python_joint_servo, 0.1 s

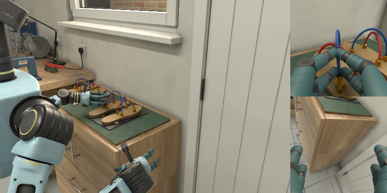R joints -40 18 34 141 -94 72 -172, 339 -234 70, 56 68 -48, 83 -41 38, 112, tips 19 -66 131, 19 66 131, -19 66 131, -19 -66 131. L joints 0 20 18 100 85 -49 29, 574 306 86, 85 -50 -14, -51 -86 0, 0, tips 19 1 131, 19 -7 133, -19 -7 133, -19 10 132. Torso joints 626. Base. Camera -99 -772 599, 62 69 -37, 74 -67 -1
right.servo_j([-0.702, 0.310, 0.599, 2.458, -1.633, 1.255, -3.007])
right.gripper.move(0.112)
right.move_thumb(0.019, -0.066, 0.131)
right.move_index(0.019, 0.066, 0.131)
right.move_middle(-0.019, 0.066, 0.131)
right.move_ring(-0.019, -0.066, 0.131)
left.servo_j([-0.003, 0.355, 0.312, 1.752, 1.478, -0.862, 0.501])
left.gripper.move(0.000)
left.move_thumb(0.019, 0.001, 0.131)
left.move_index(0.019, -0.007, 0.133)
left.move_middle(-0.019, -0.007, 0.133)
left.move_ring(-0.019, 0.010, 0.132)
torso.move(0.626)
base.move(0.000, 0.000, 0.000)

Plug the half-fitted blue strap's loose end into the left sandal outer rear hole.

right.servo_j([-0.701, 0.311, 0.597, 2.460, -1.635, 1.254, -3.004])
left.servo_j([-0.031, 0.354, 0.333, 1.767, 1.496, -0.871, 0.487])
left.move_thumb(0.019, -0.035, 0.100)
left.move_index(0.019, 0.043, 0.077)
left.move_middle(-0.019, 0.044, 0.076)
left.move_ring(-0.019, -0.040, 0.080)
